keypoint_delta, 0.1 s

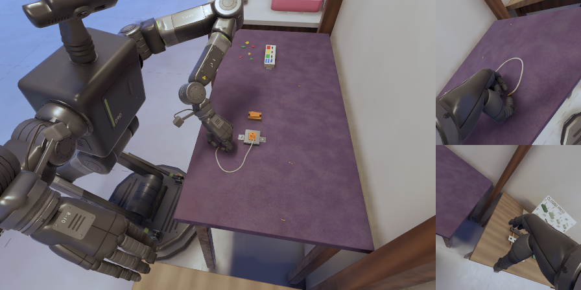R -181 425 128, 0 100 0, 97 0 -26, 96, tips 15 -12 123, 21 106 124, 4 106 125, -13 107 122, -28 104 102. L -17 684 527, 0 100 0, -84 0 54, 6, tips 18 -32 106, 18 -62 107, 7 -44 74, -10 -40 66, -21 -39 59. Base. Camera 1480, -3 78 62, 100 3 0

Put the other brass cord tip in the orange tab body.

R500500500500500500500500500 L500501500505500497495500504t500495500i500504501m500500500r500500500l500500500 B500500500
